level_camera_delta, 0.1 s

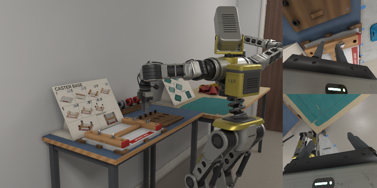R 693 188 1976, 0 100 0, 84 0 54, 110. L 24 405 1545, 1 100 0, 41 -1 -91, 36. Base. Camera 506, 0 19 98, 100 0 0

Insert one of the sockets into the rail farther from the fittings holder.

R500500500 L490503543501459501500 B500500500
